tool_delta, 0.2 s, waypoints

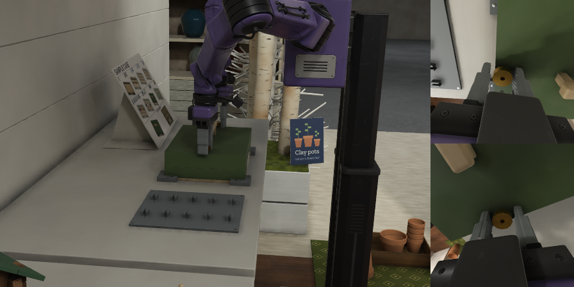R 11 442 1761, 0 100 0, -94 0 35, 37. L -21 442 1481, 0 100 0, 22 0 97, 37. Base. Camera 533, 0 28 96, 100 -2 0

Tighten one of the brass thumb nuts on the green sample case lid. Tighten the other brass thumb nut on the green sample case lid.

R499501500500500428500 L499500500500500428500 B500500500
